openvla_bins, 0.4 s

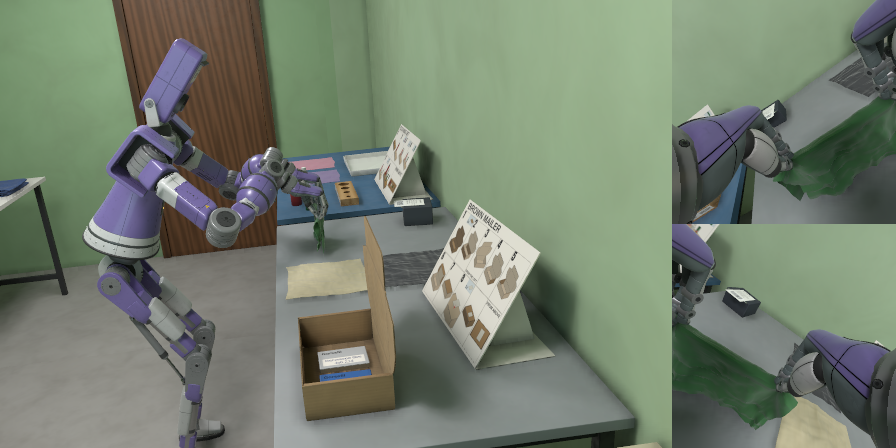R -58 -31 2045, 29 90 34, 95 -31 -1, 0, tips 13 42 125, 20 48 125, 4 52 126, -13 47 122. L -74 -85 2206, 30 90 33, -95 31 1, 0, tips 14 -38 124, 21 -49 125, 4 -49 125, -12 -47 122. Base. Camera 779, -9 -94 -33

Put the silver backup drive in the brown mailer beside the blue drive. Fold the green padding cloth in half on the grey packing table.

128 128 128 128 128 128 0 128 128 128 128 128 128 128 128 128 128 128 128 128 128 128 128 128 128 0 128 128 128 128 128 128 128 128 128 128 128 128 128 128 128
